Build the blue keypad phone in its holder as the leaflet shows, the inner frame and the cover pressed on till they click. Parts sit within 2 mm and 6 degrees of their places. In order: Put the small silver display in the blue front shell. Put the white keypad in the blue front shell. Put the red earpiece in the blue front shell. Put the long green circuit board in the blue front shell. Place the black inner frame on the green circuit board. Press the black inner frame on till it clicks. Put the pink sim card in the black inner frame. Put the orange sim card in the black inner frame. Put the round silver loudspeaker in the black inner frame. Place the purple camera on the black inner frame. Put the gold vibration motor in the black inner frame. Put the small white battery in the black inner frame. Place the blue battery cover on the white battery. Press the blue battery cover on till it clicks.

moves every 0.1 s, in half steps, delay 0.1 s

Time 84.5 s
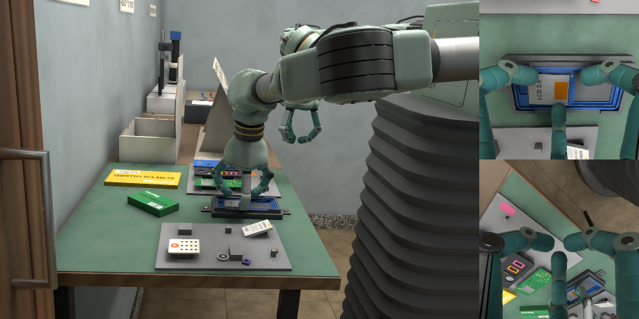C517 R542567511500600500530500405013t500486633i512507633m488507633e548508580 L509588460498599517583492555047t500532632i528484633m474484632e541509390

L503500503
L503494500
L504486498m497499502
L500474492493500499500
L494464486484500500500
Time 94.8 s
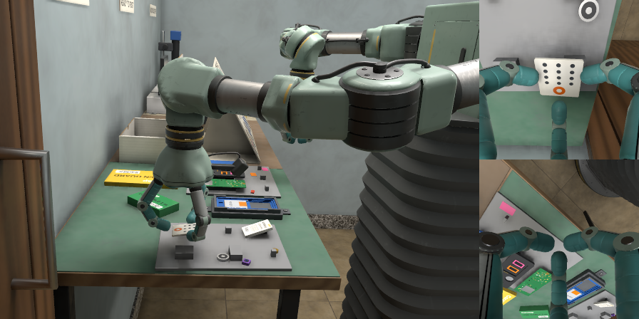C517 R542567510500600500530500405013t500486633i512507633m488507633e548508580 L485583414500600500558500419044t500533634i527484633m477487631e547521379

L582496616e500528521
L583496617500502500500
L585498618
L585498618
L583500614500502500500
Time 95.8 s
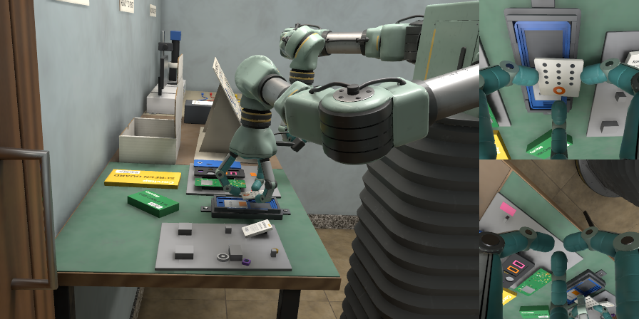C517 R542567511500600500530500405013t500486633i512507633m488507633e548508580 L515583457500600499556500417044t500533634i527484633m477487631e544529393

hold
hold
hold
hold
L508504500505502515500
L514510499507502531500
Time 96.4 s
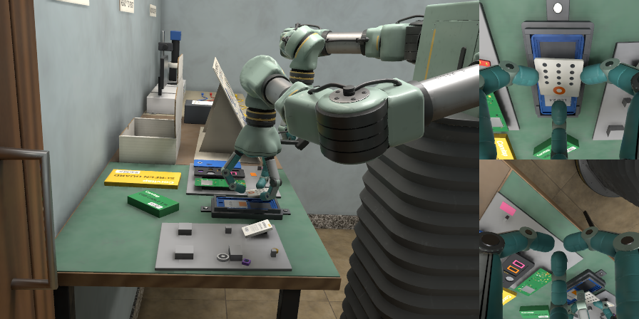C517 R542567511500600500530500405013t500486633i512507633m488507633e548508580 L515583458500600500556500417044t500533634i527484633m477487631e544529394

L517516499511504542500
L518516498510502543500
L514514499507502531500
L510510501
L504506501
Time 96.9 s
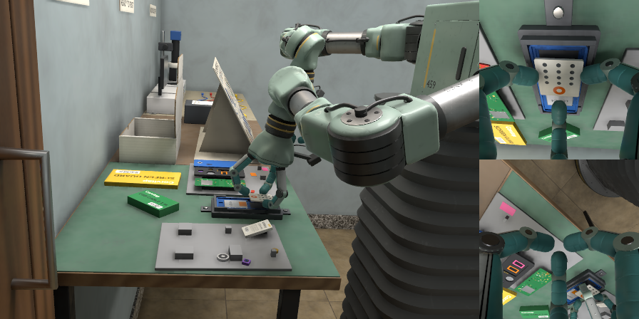C517 R542567510500600500530500405013t500486633i512507633m488507633e548508580 L517586458476597505553518417044t500533634i527484633m477487631e549536387

hold
L501506499
L501506499
hold
L501506499501500501500
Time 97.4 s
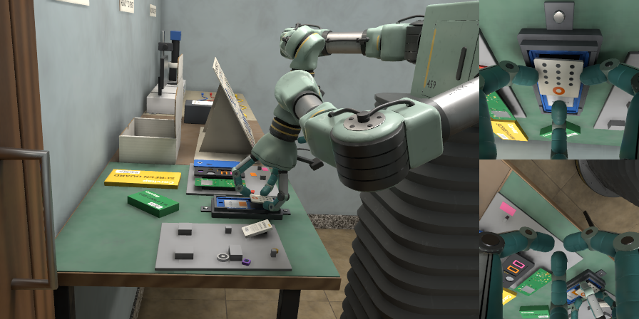C517 R542567511500600500530500405013t500486633i512507633m488507633e548508580 L517587458475597506552519417044t500532633i527484634m477487631e549536387

hold
hold
hold
Lt500499500i498502499
Lt500500501i499500500
Lt500502502i501499502m499499500
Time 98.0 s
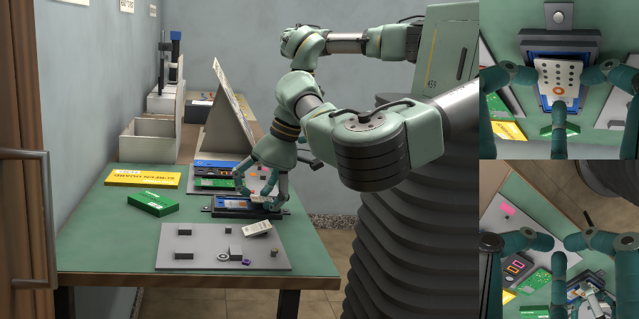C517 R542567511500600500530500405013t500486633i512507633m488507633e548508580 L517587458474596506552519417044t500532632i527483634m477487631e549537387

Lt500503504i502499503m498499500
hold
Lm498499500
Li501500501
Lt500504502
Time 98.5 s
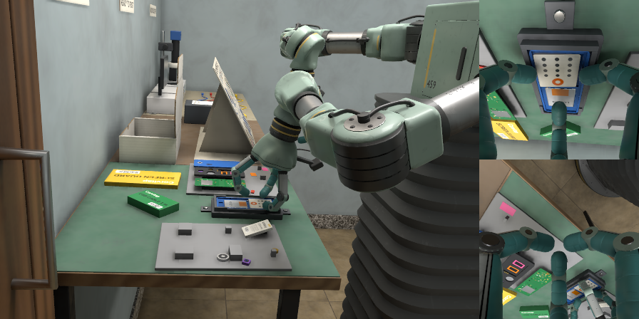C517 R542567511500600500530500405013t500486633i512507633m488507633e548508580 L517587458474596506552519417047t500532634i529482637m475486632e549537387

L504502498
L504496498t500505502
L503486497498500493500t500504501i502500501
L501476499496500480500t500504500i501500501
L500468497494500468500t500503498i499501498
L497466500490500457500t500499499m497498503
L499474501491500459500t500498501i499501498m496498503
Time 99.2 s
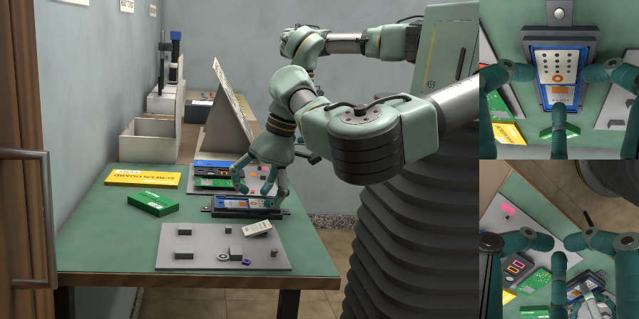C517 R542567511500600500530500405013t500486633i512507633m488507633e548508580 L517584458484599504554512417050t500535633i529482637m475485632e546532390

L500482500493500472500t500499502i501500499m496498503
Li501500500
hold
hold
hold
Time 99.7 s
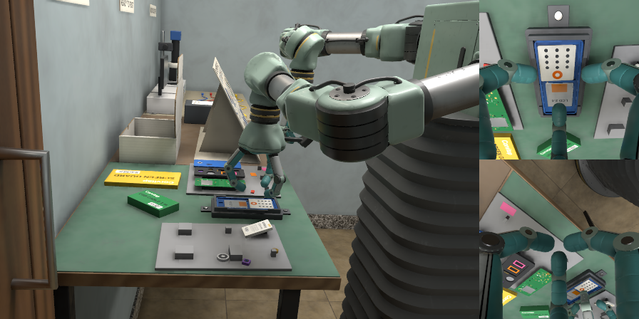C517 R542567511500600500530500405013t500486633i512507633m488507633e548508580 L517581458500600500555500416052t500534635i529483635m471483635e544528394

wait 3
L501498499
hold
hold
L494506500492500503500t500498499m501500500
L488512505484498509500t500495498i495503498m506503498
L482518508475498513500t500498498i498501498m502501498
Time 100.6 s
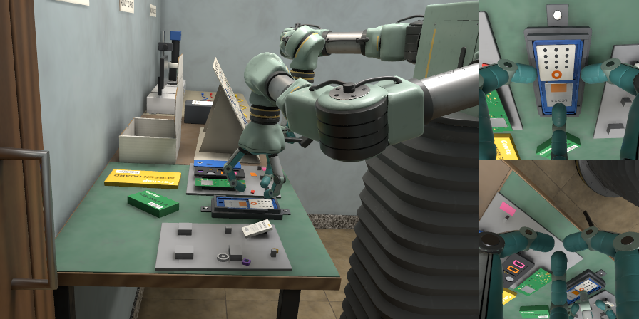C517 R542567510500600500530500405013t500486633i512507633m488507633e548508580 L516583459497600495555497417047t500531634i527484635m473484634e543528395

L481518507474496514500t500496498i494504497m506503497
L488518505481498510500t500491495i488507493m511507493
L493516502t500501500i502499499m498499500
L499516499
L501516499
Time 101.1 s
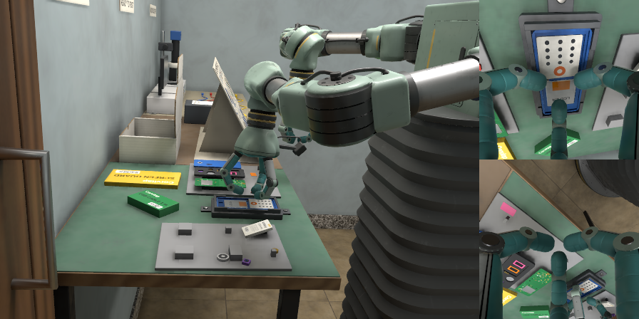C517 R542567511500600500530500405013t500486633i512507633m488507633e548508580 L513586459493598484556491418040t500529632i524486631m476486632e541526402

L503514497
Lt500501500
L503504497
L502502494
hold
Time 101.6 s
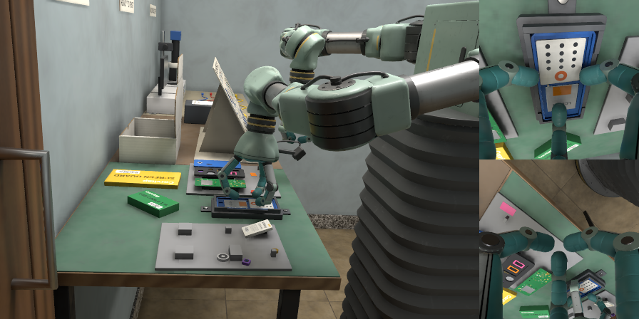C517 R542567511500600500530500405013t500486633i512507633m488507633e548508580 L513588459492599485556491418047t500532633i527484631m472484633e542528402

L502502491i501499502
L504502490i501500502
L504502490
L504502490
L504502490
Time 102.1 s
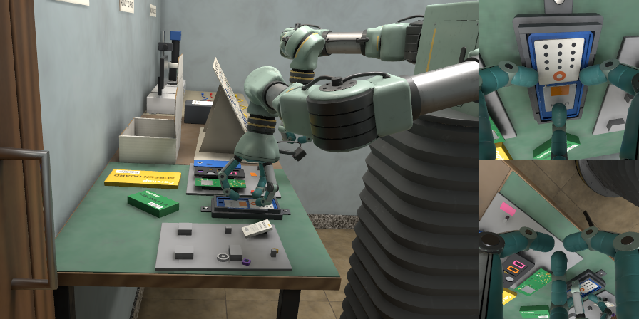C517 R542567511500600500530500405013t500486633i512507633m488507633e548508580 L513588458492599485556492418047t500532633i527484632m472484633e542528401

L502502489i502500503
hold
L502502491
hold
L502498494
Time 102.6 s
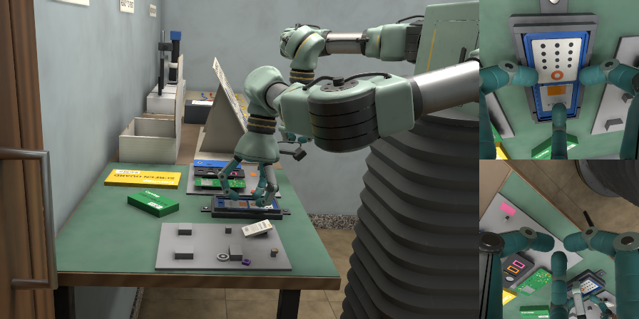C517 R542567511500600500530500405013t500486633i512507633m488507633e548508580 L513588458492599485556492418047t500532633i527484633m472484633e542528400

L505490494500500500500
L510478495505500497500
L517466499514500494500i502501501
L526462504522500490500i500500499
L530466505526500489500
L524478503522500490500i499500499
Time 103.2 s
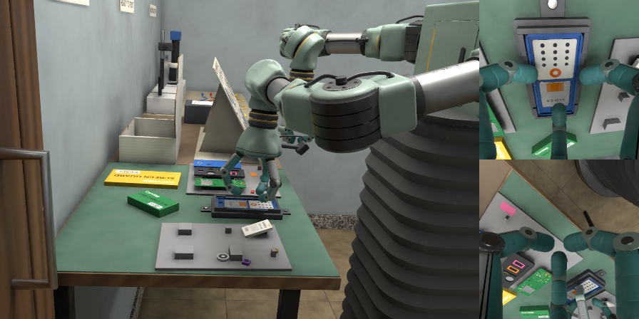C517 R542567511500600500530500405013t500486633i512507633m488507633e548508580 L516583458496600492556496417048t500532633i529484634m472484633e543527396

Li499500499
hold
hold
L503498500
hold
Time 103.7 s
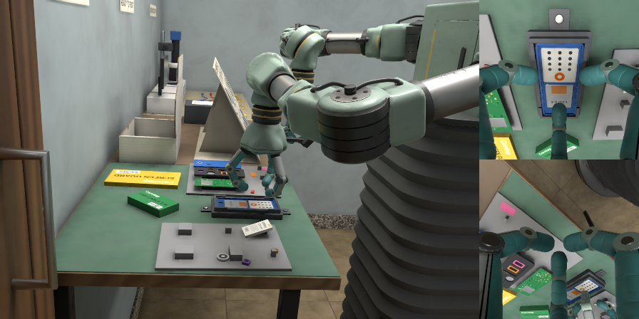C517 R542567511500600500530500405013t500486633i512507633m488507633e548508580 L518581459499600500556500417048t500532633i528484633m472484633e544529393

hold
hold
L504498498
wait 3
R495502490 L511494488500506500500t500497500i496502500m503502500
R486508480 L517490475500514500500t500496500m504502500
R468520461 L534484450500530500500i495503500m505503500
R454530443 L548478425500544500500
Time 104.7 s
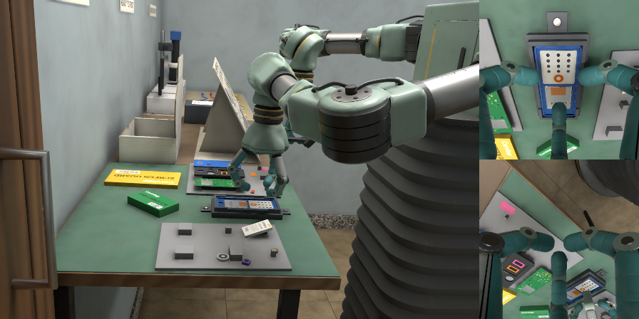C517 R540568509500600500530500405013t500486633i512507633m488507633e546509578 L519581457499600500553500415042t500529633i525486633m475486633e545528390

R441538428 L561472404500556500500t500497499i498501499m502501499
R435542423 L569466393500564500500t500498500i499500500m501500500
R432542420 L574466387500566500500
R432544420 L575464385499568499500
R433542422 L577464384499568499500
